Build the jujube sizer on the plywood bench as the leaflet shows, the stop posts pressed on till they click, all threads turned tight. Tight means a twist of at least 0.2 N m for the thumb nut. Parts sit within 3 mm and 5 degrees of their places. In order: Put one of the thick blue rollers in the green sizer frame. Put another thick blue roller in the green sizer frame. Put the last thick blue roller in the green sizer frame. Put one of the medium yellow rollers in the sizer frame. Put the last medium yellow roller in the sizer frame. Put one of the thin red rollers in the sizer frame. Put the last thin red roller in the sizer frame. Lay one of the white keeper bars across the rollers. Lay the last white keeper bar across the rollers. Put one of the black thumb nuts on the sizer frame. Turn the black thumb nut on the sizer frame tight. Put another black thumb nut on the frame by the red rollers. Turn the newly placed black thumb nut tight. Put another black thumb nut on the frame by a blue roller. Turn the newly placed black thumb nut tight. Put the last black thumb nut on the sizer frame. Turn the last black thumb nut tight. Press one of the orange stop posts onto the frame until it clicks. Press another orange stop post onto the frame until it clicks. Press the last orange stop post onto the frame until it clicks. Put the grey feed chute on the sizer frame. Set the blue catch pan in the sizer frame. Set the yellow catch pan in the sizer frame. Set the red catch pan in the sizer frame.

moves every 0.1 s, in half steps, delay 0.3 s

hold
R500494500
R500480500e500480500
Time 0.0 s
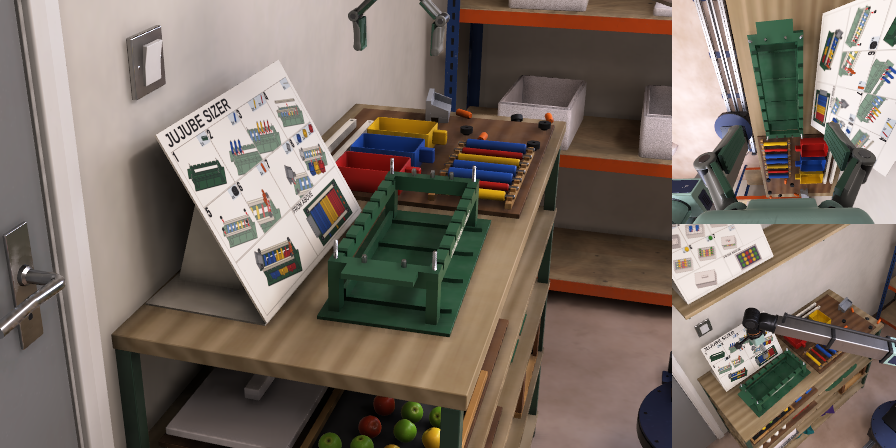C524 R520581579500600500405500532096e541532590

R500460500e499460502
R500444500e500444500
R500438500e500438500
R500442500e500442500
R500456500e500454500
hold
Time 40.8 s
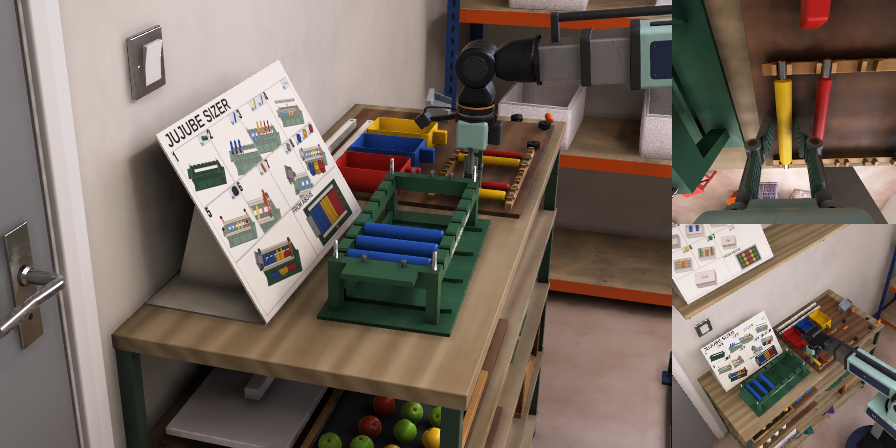C524 R559661650500600500531500595029e582601642

hold
hold
hold
hold
R500482500
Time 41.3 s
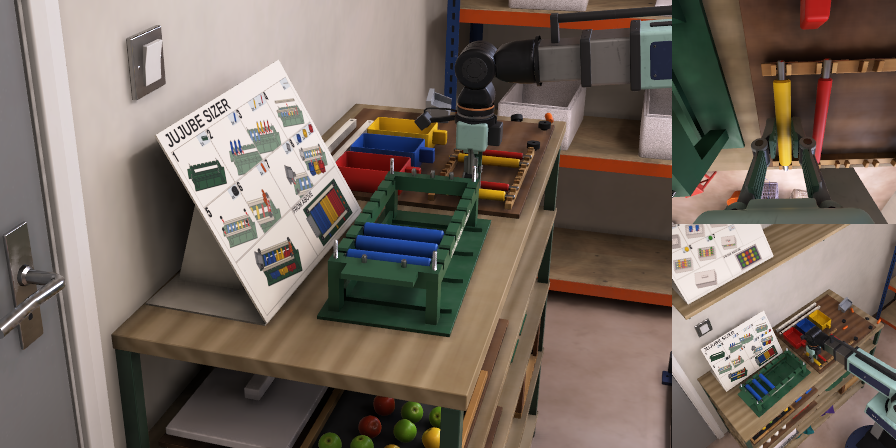C524 R559661650500600500531500595016e582601642

R500462500
R500424496
R495396490
R487376476
R479376458
R466394436
R453418412
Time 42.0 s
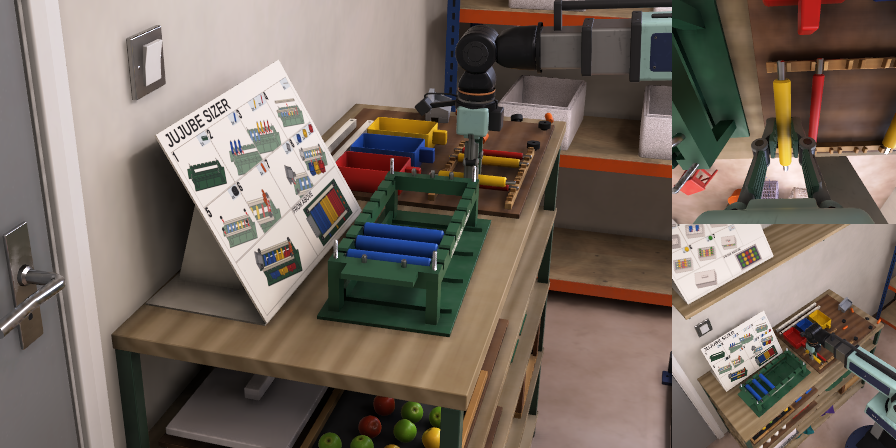C524 R558650649500600500531500595016e582590641

R441450393498498499500
R436474378
R433490371
R431496368499498502500
R430500367499498502500
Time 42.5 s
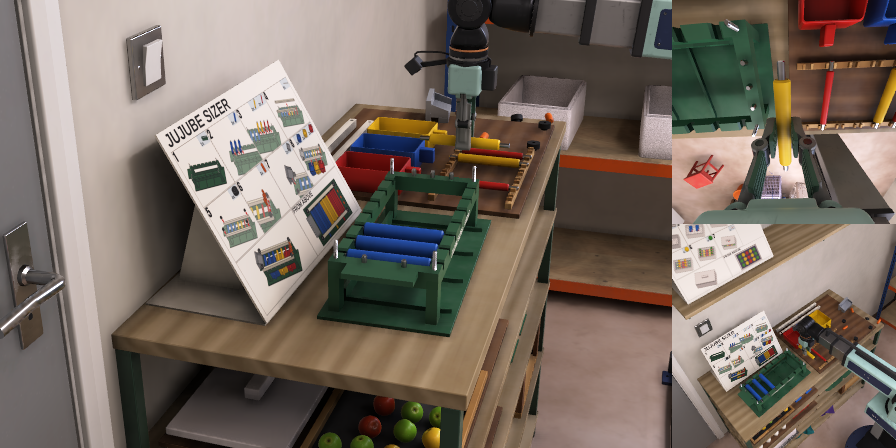C524 R551632634500600500531500595016e574577628

R430500367
R431502370498498499500
R435504376498496499500
R443512394
R456522416
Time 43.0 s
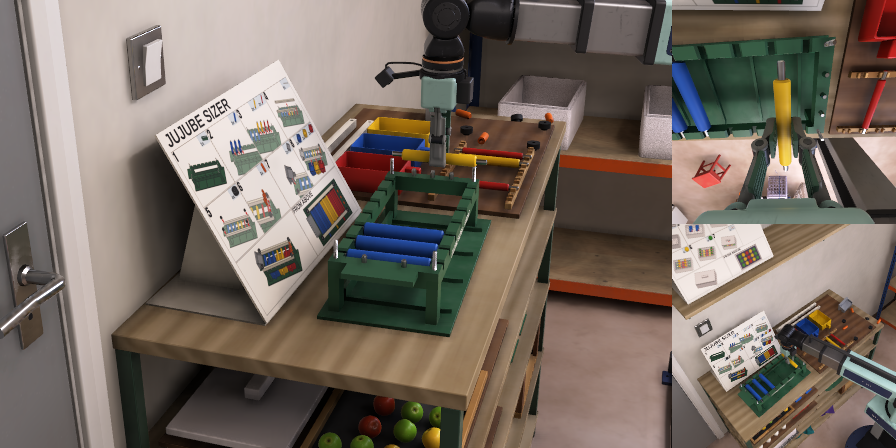C524 R537631609500600500530500595016e561576606

R471536445
R484546468
R493546485
R498538493
R499524497
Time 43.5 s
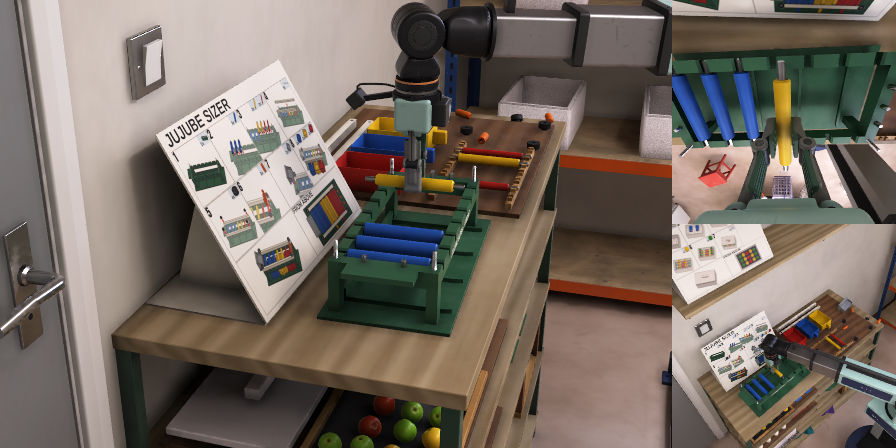C524 R527635591500600500528500596016e552581593

R500512500
hold
hold
hold
hold
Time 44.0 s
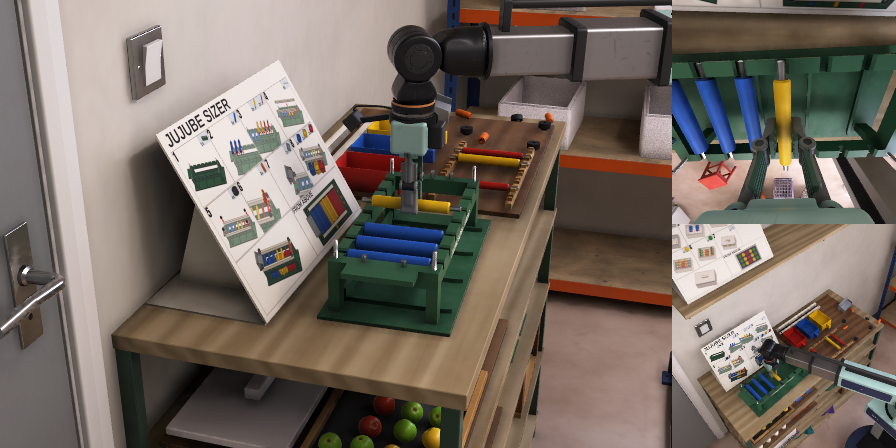C524 R527641589500600500528500596016e552585593

R500508500
R500516500501500503500
R500524500
R500528500
R500528500
R500526500
hold
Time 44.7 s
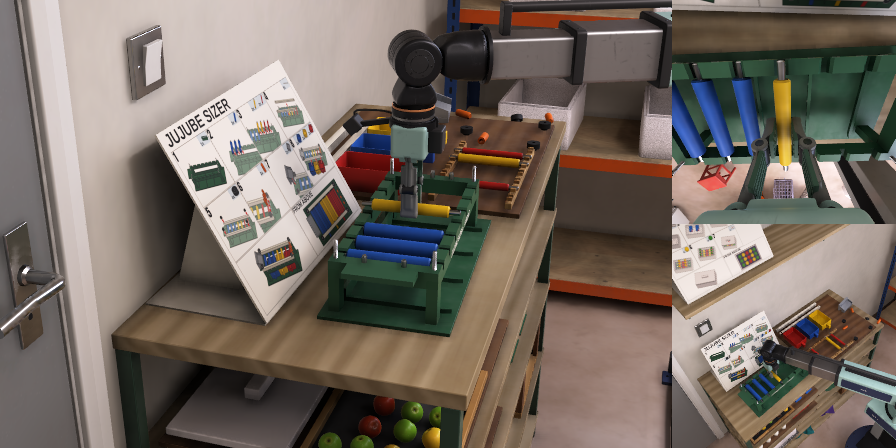C524 R527644589499600500528500596016e552587592

R500508500
hold
hold
hold
R500500500500500500510
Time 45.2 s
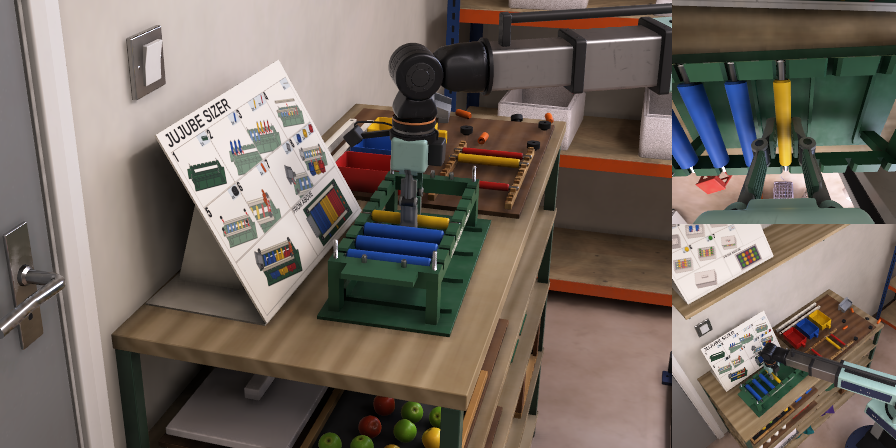C524 R527648589499600500528500596016e552590592

R500500500500500500508
hold
hold
hold
hold
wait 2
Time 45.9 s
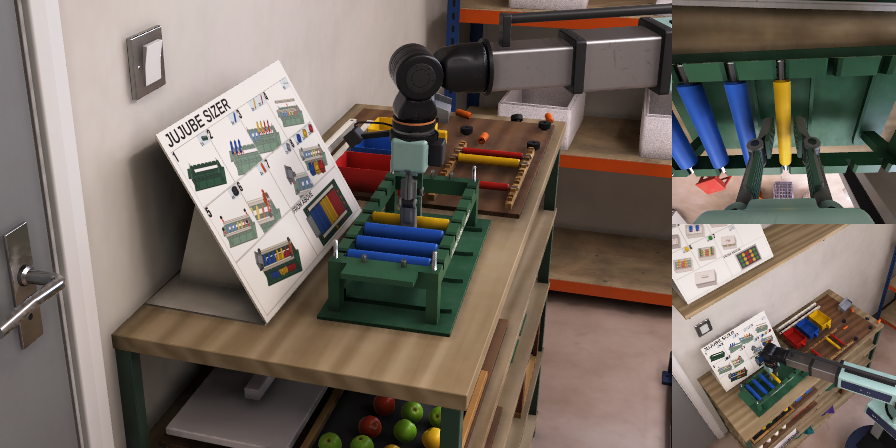C524 R527648590499600500528500596025e552590592

R500484500
R500464500
R502434505
R507412515500500500503
R520418544
R532438574
R547466603
R555486623500502500500
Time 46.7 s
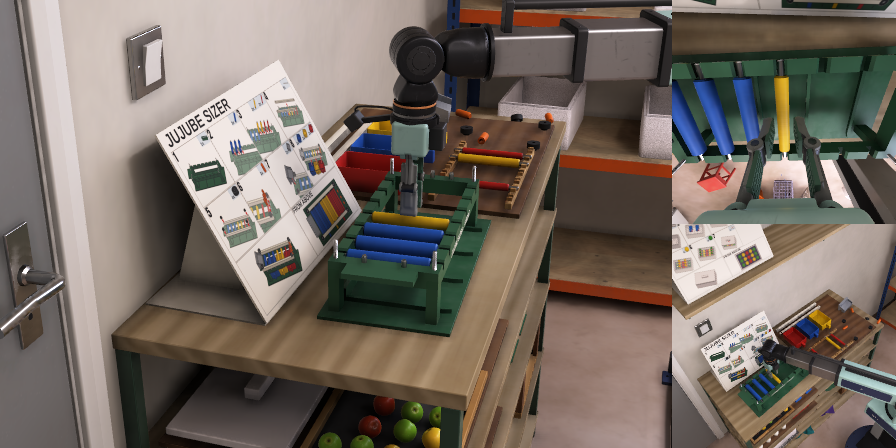C524 R527638591499600500528500596027e553580594

R559496630
R560500633
R562500634501502498500
R561502635
R561504635
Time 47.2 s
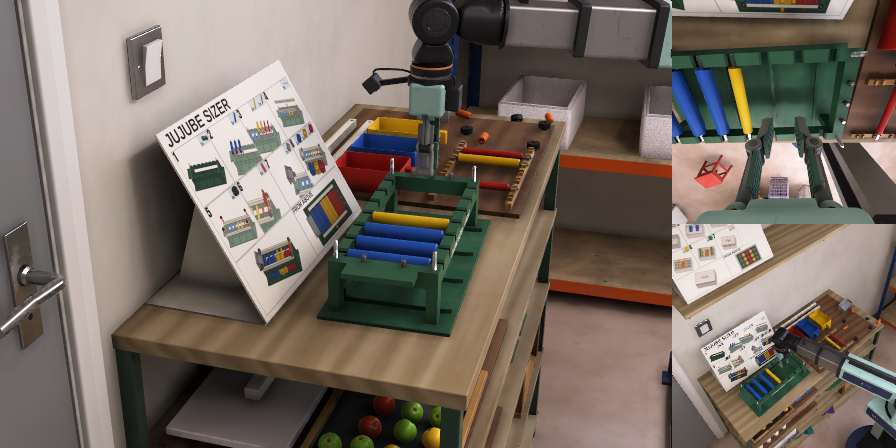C524 R537632611499600500529501596028e563577613

R561510635
R562518634
R560524631
R559530630500502500500
R559534630
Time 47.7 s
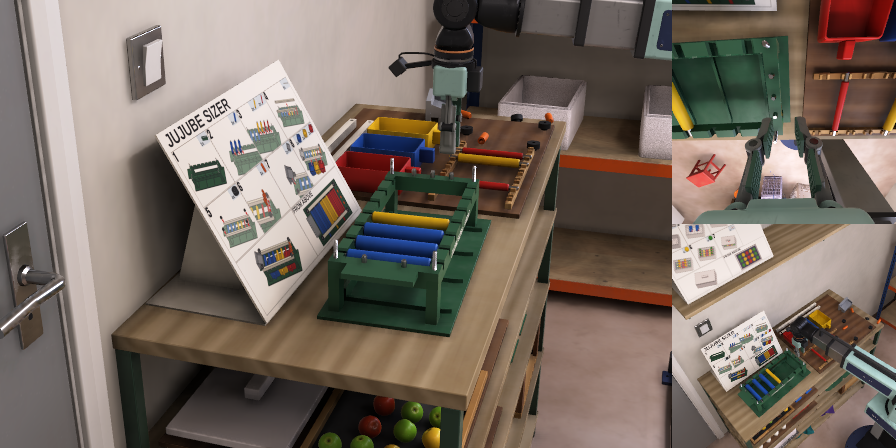C524 R549633638500600499530501596028e574578635

R560538631
R560538631503502499500
R559540630
R557540628
R553540617
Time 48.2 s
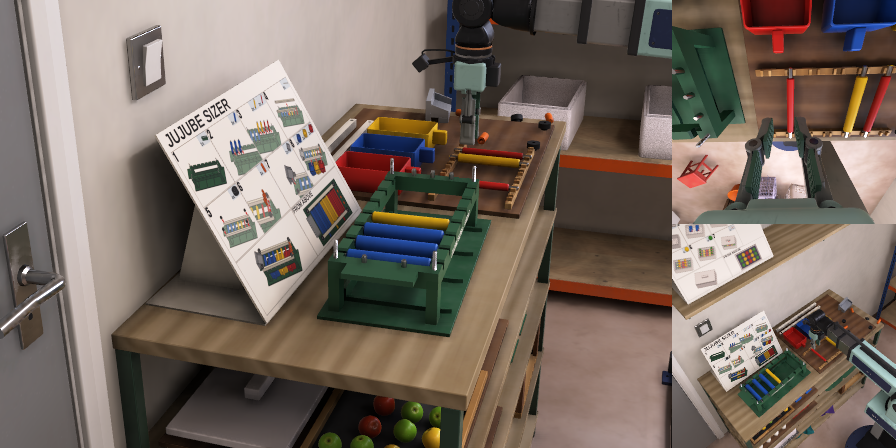C524 R560639664499600499530501595028e585584657

R546540600
R533542572
R521540546
R511538523
R505532510
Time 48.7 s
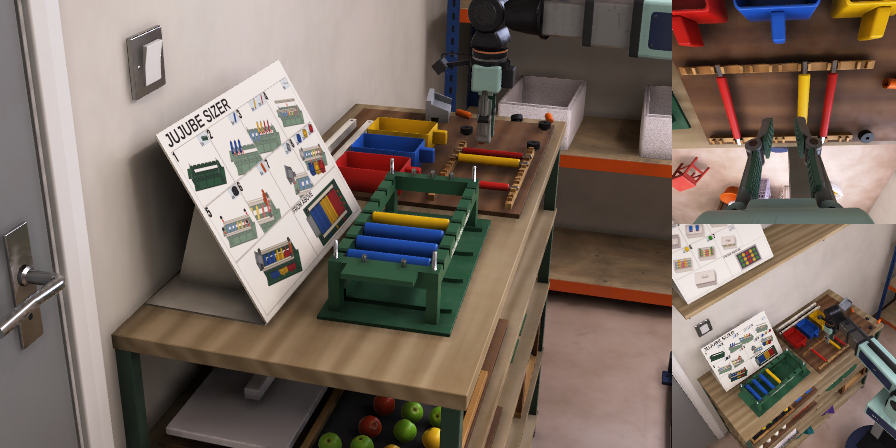C524 R571647687500600499531501595028e592590675

R501520503500502500500
hold
R500504500
hold
hold
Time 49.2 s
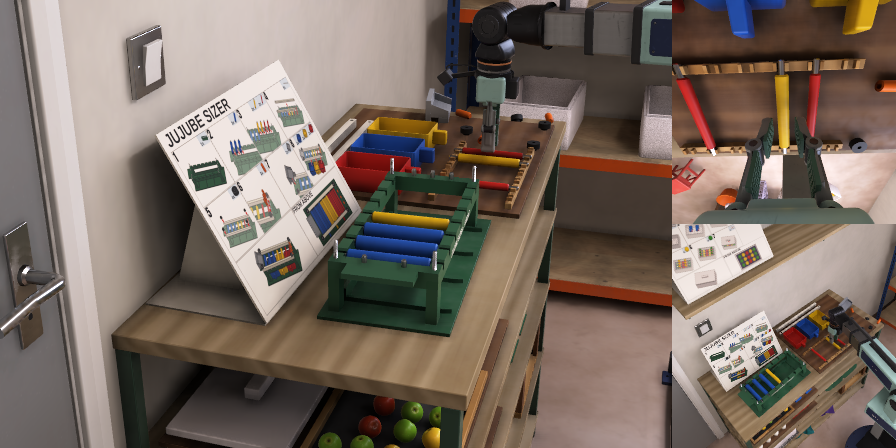C524 R573653691500600500531500595028e593595677

hold
R500508500
R500516500
R501528498
R499536497
R499536497
R498532499
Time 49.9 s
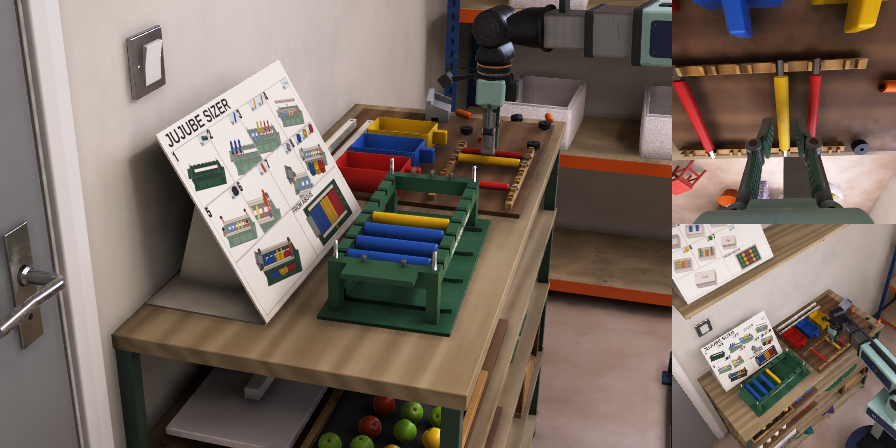C524 R573656691500600500532500595028e593597677

R500520500
hold
hold
R500500500500500500472
R500500500
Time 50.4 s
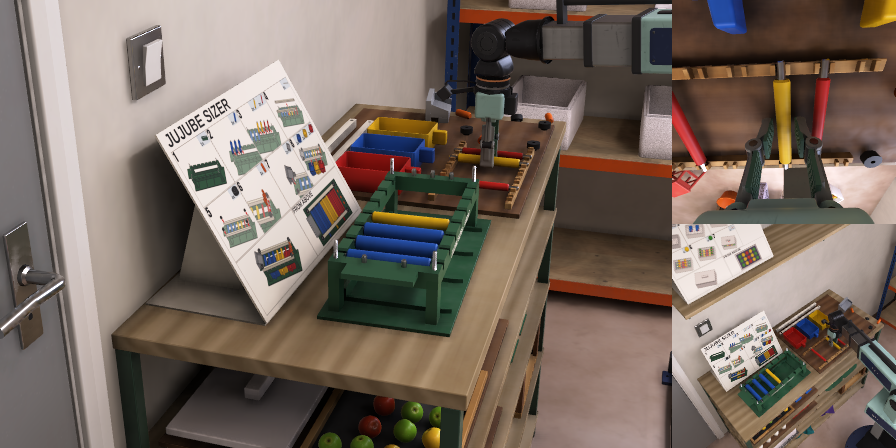C524 R572661691500600500532500595028e593601677

hold
hold
hold
hold
R500482500
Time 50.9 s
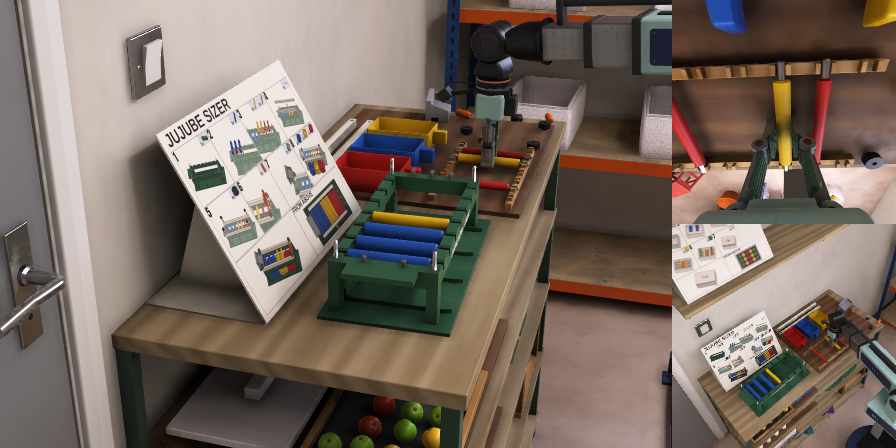C524 R572661691500600500532500595016e593601677

R500462500
R496430494
R492406482
R479406454
R466418424500498500500
R453438395
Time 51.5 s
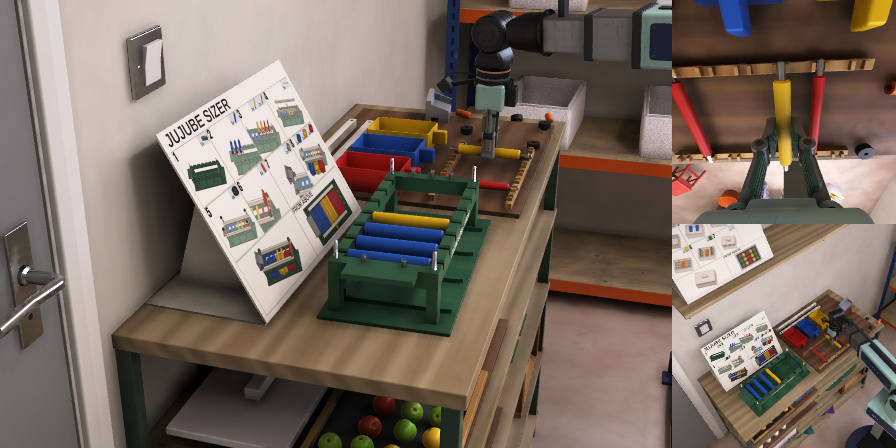C524 R572650689500600500532500595016e593594676

R444450379
R441458372
R438460368
R438462366498498499500
R437464366
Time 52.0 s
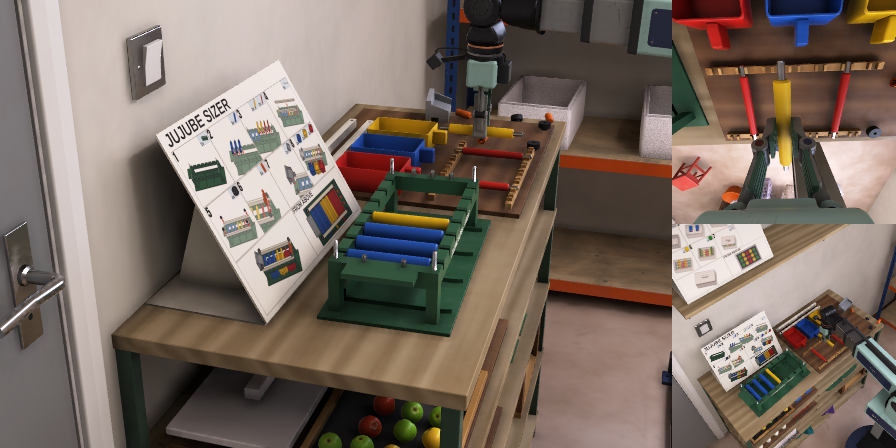C524 R563639671500600500531500595016e586583660

R437470366
R437476366
R437484364499498502500
R437488364
R438492362
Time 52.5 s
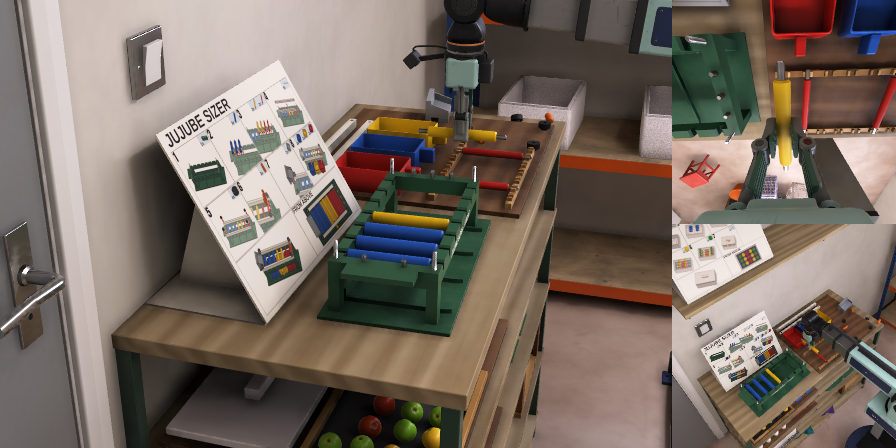C524 R551633645501600500530500595016e575578639

R435496363498498499500
R437500366498498499500
R439504371
R450512388
R459522410
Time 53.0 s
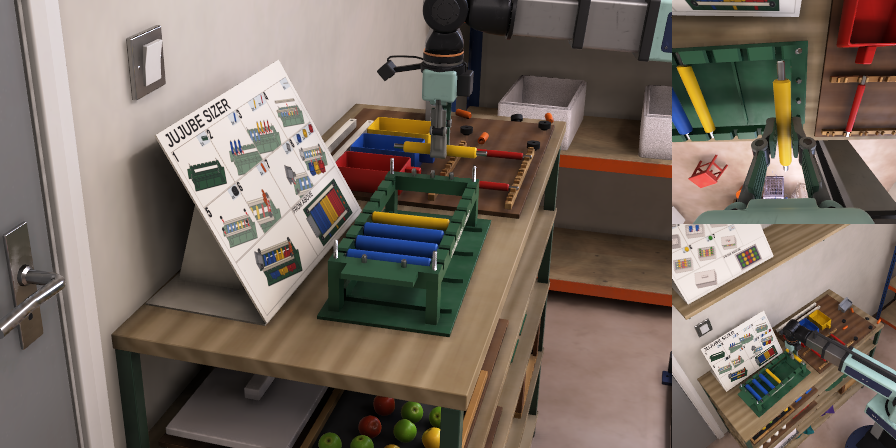C524 R538631618500600500529500596016e563576617

R473536441
R485546467
R493546485
R498538495
R499526497
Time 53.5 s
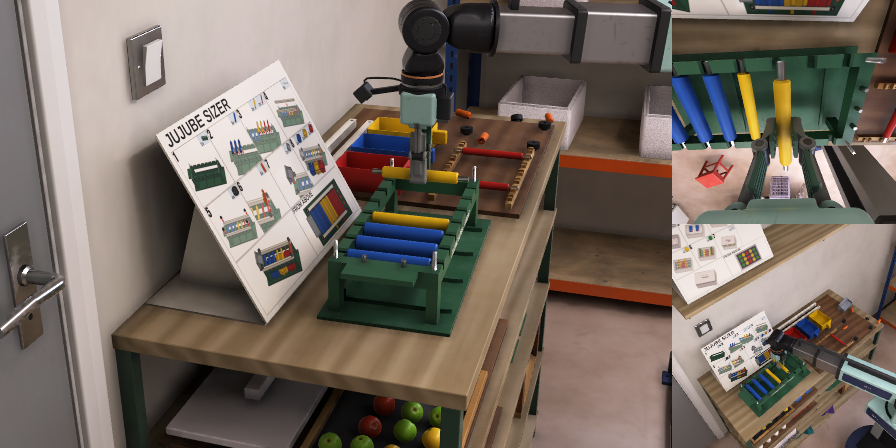C524 R531636602500600500529500596016e555581603

hold
hold
hold
hold
R500506500
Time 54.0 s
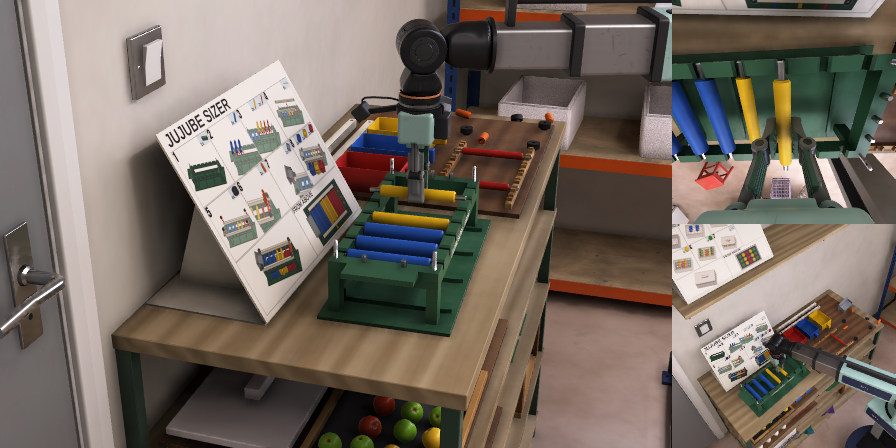C524 R530642601500600500529500596016e555585602

R500516500501498503500
R500524500
R500530500
R500528500
R500524500
R500516500
hold
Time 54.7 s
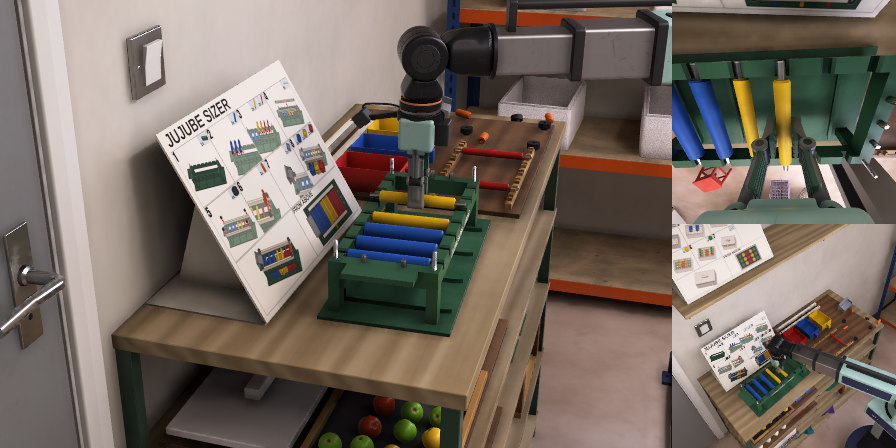C524 R530645601499600500528500596016e556589602

hold
hold
hold
R500500500500500500510
R500500500500500500508
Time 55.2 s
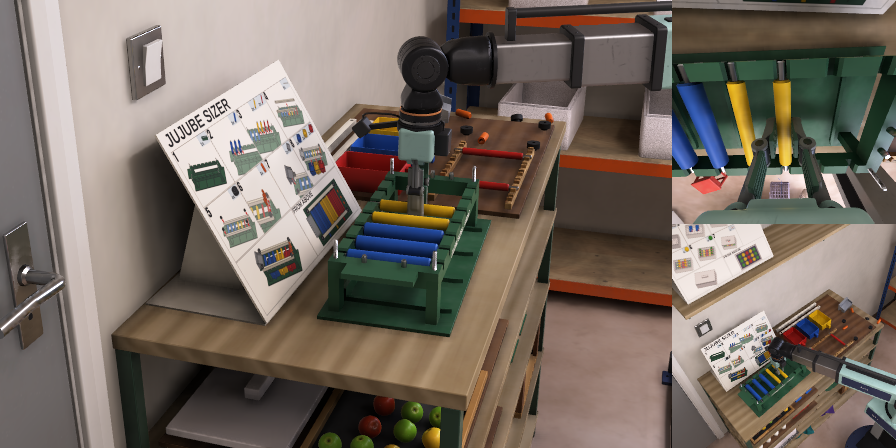C524 R530648601499600500528500596016e556590602

hold
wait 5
R500486500
R500468500
R502438505
R507416511
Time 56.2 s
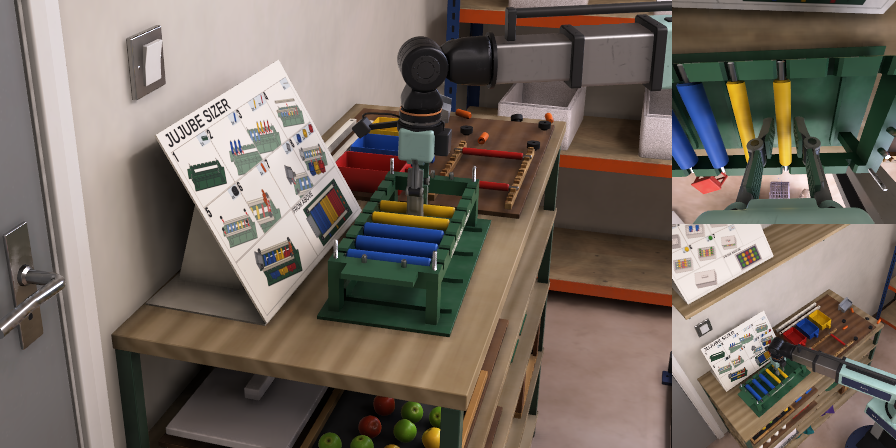C524 R530648601499600500528500596025e556590602

R519418535500502500500
R534434559
R548462588
R559482607
R563494617501502498500
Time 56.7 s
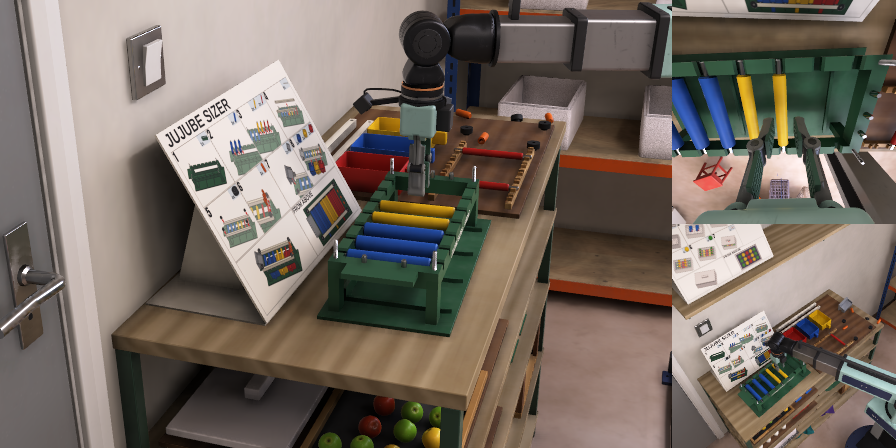C524 R532635604499600500528500596025e558579606

R566498622
R566504622
R566510622500502500500
R563520617
R562532615500502500500
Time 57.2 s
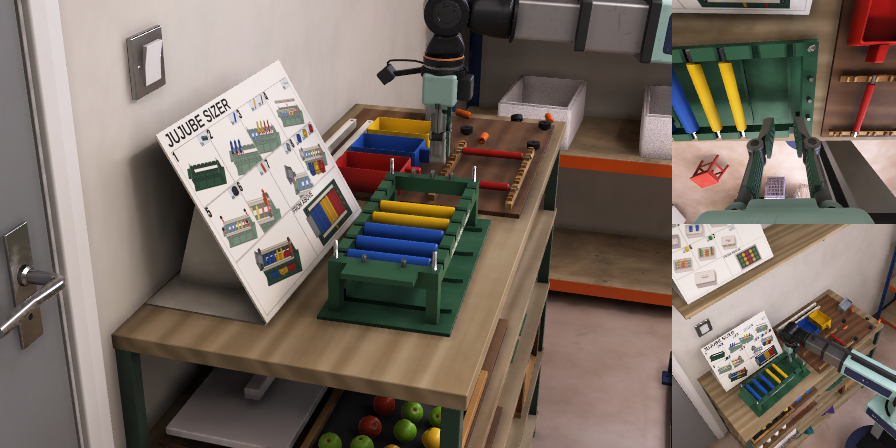C524 R543632625500600500529500596025e569577624

R560548609501502498500
R557560604
R550564591503502499500
R541564575
R529558553
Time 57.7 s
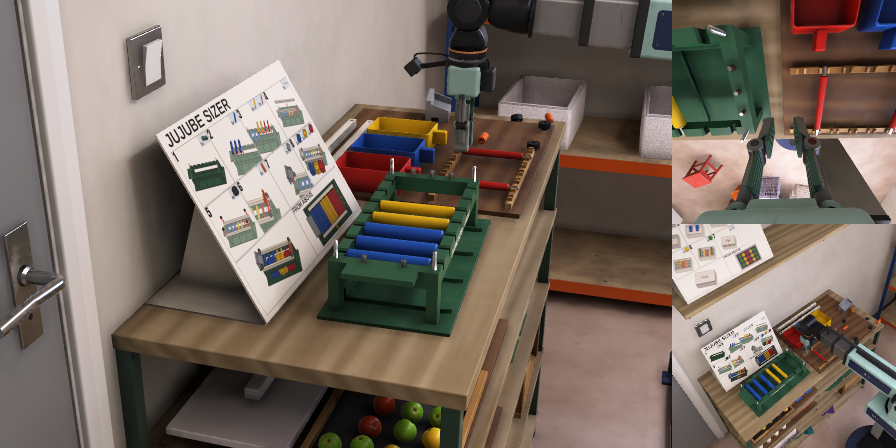C524 R555638647500600499531501595025e581583643

R518552532
R509540516
R504532506
R501520503
hold
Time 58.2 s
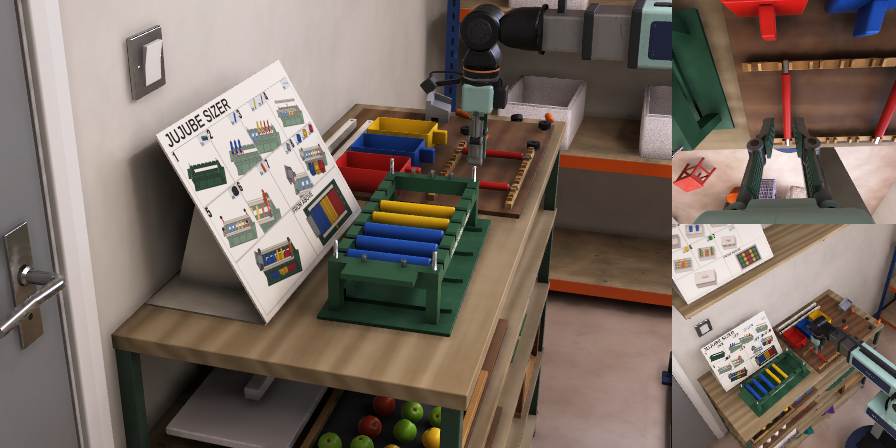C524 R562649660500600500531500595025e586592651

hold
hold
hold
R500508500
R500516500
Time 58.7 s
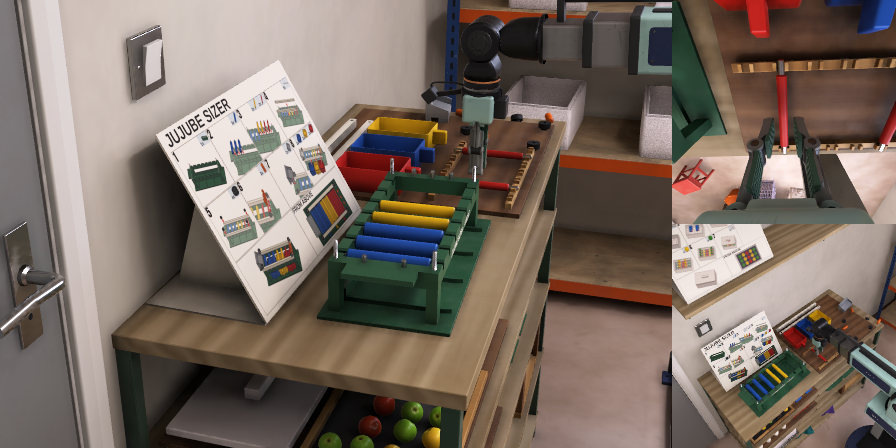C524 R562653660500600500531500595025e586594651

R501528498
R499536497
R499536497
R498530499
R500520500
hold
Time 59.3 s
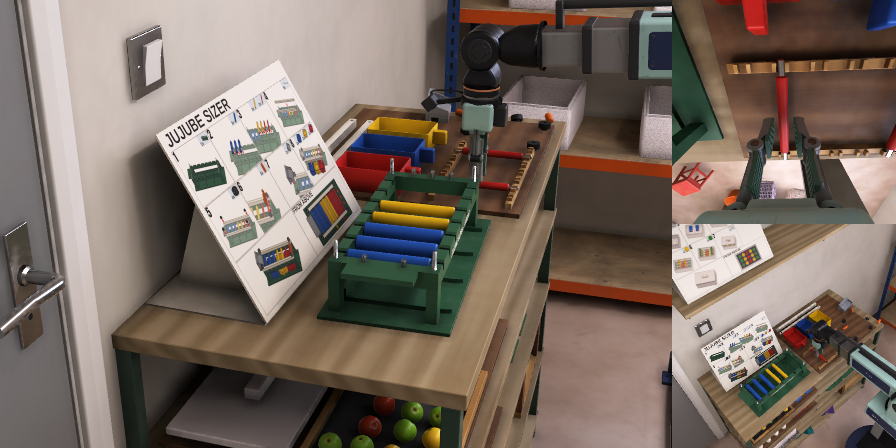C524 R562658660500600500531500595025e585598651

hold
R500500500500502500475
R500500500
hold
hold
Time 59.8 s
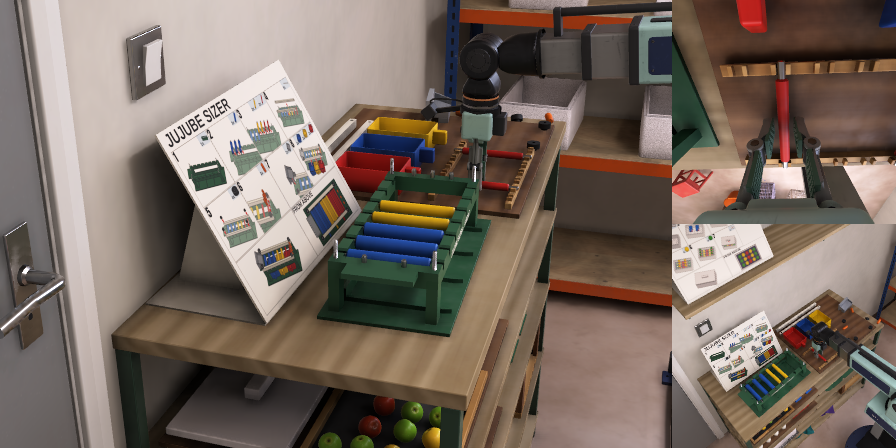C524 R562660660500600500531500595025e585600651

hold
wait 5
R501482503
R500460500
R497426497503500499500
R490402486508500496500
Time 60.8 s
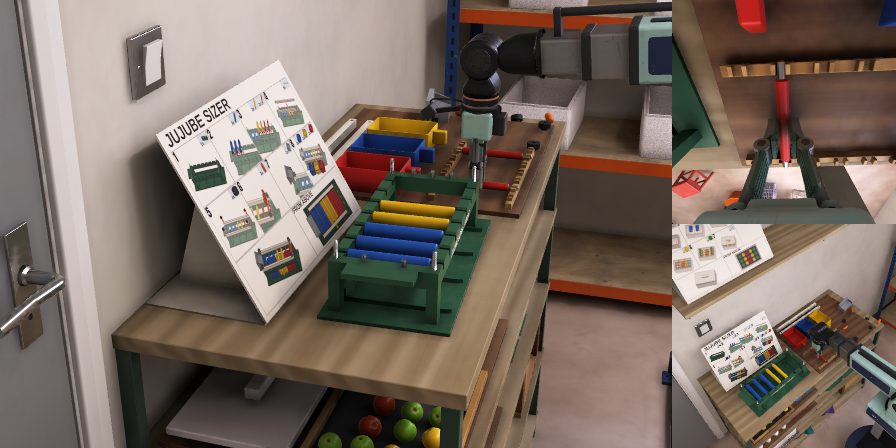C524 R562660660500600500532500595013e585600651

R476394466519498494500
R464400446531498490500
R452414429541498487500
R445428418546498485500
R442444415548498486500
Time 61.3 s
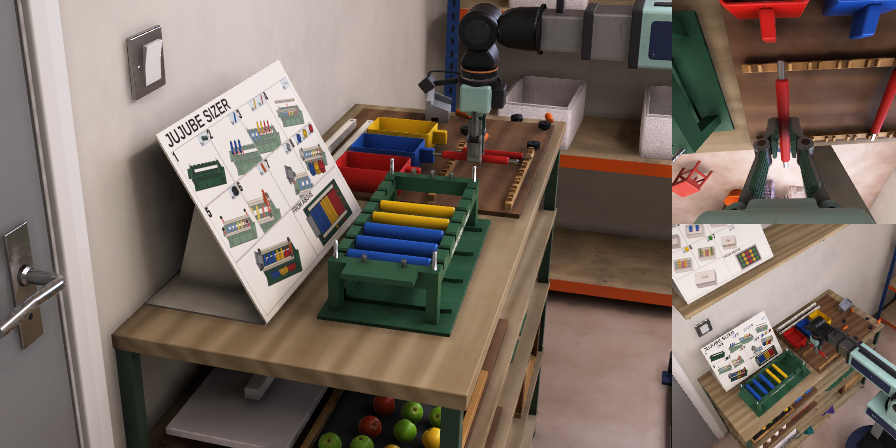C524 R560643656502600508531492595013e582586644

R441458412549498484500
R441474412549498484500
R441484412549498484500
R442494415548498486500
R445500418545498487500
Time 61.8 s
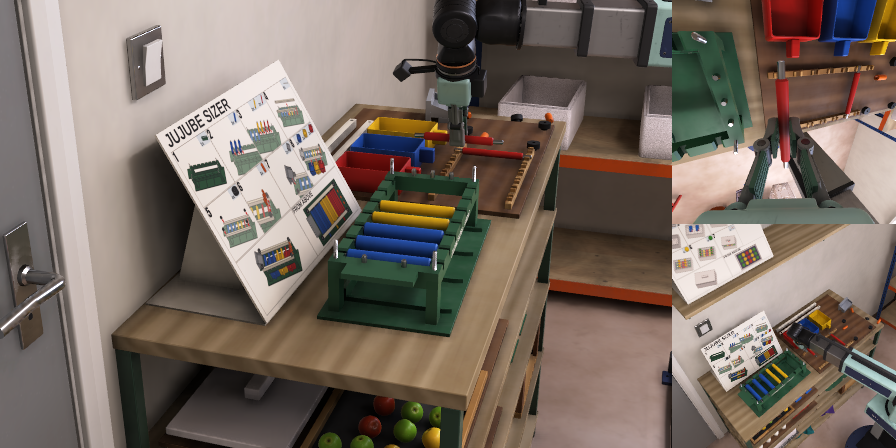C524 R549632640512591539527459587013e567581616

R454512430540498489500
R463522444531498490500
R477538464520498492500
R486548480
R495548492504500500500
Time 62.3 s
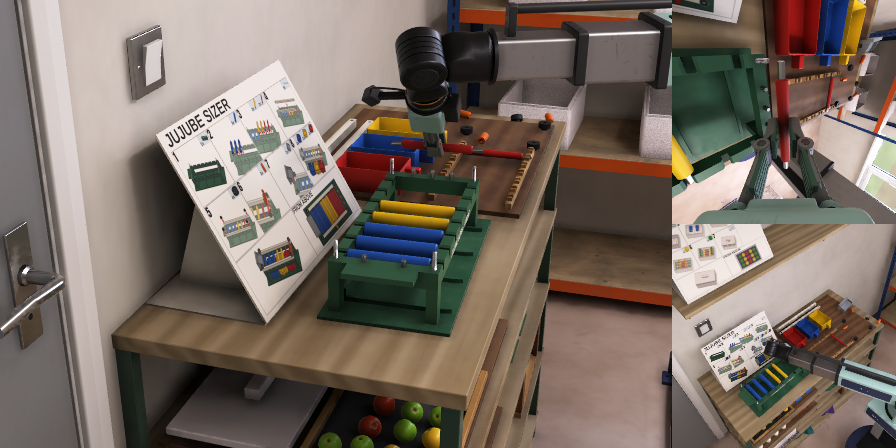C524 R539632625519575564521433571013e552590592

R497540497
R499526497
R500514500500500500500
hold
hold
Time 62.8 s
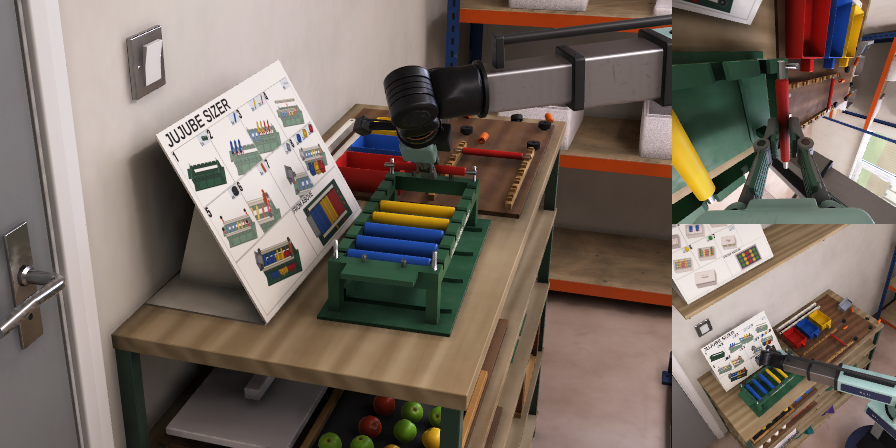C524 R537641623520571568520430568013e550598588

R500500500
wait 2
R501508498
R499516497
R499524497
R498528499
R500528500
